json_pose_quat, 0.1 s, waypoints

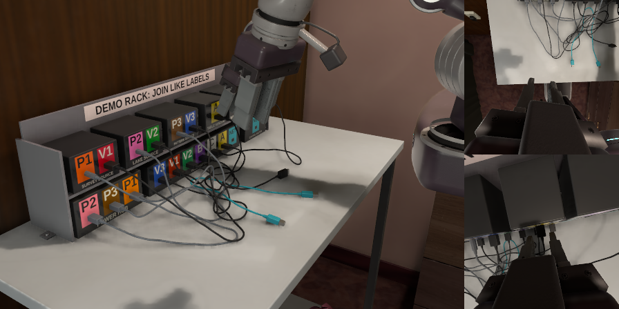R 654 -121 156, 41 -1 -91, -4 -100 0, 32. L 350 293 294, 29 -7 -95, -21 -98 1, 30. Base. Camera 42 852 490, 48 -79 -38, -85 -52 1
{"right": {"position": [0.654, -0.121, 0.156], "rotation": [0.003, 0.977, -0.019, 0.211], "gripper": 0.032}, "left": {"position": [0.350, 0.293, 0.294], "rotation": [0.020, 0.983, -0.106, 0.150], "gripper": 0.030}, "base": [0.000, 0.000, 0.000]}

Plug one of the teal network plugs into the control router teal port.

{"right": {"position": [0.604, -0.116, 0.176], "rotation": [0.030, 0.969, -0.146, 0.196], "gripper": 0.035}, "left": {"rotation": [0.018, 0.983, -0.103, 0.152]}}
